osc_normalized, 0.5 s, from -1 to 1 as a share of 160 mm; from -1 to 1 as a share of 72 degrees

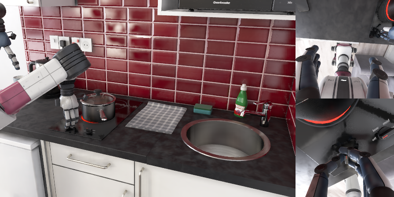R 528 -265 25, -1 1 -100, -54 -84 0, 11, tips 0 -9 144, 23 -4 141, 0 20 147, -23 15 147. L 460 11 296, 0 0 -100, 0 -100 0, 126, tips 0 76 145, 23 -74 147, 0 -74 147, -23 -74 147. Camera -440 -1010 587, 88 32 -35, 35 -94 2

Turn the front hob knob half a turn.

[-0.019, -0.036, 0.000, -0.004, 0.001, -0.478, 1.00, 0.000, 0.000, 0.000, 0.000, 0.000, 0.000, 0.000, 0.000, 0.000, 0.000, 0.000, 0.000, 0.000, -0.001, 0.000, 0.000, 0.000, 0.000, -1.00, 0.000, 0.000, 0.000, 0.000, 0.000, 0.000, 0.000, 0.000, 0.000, 0.000, 0.000, 0.000]
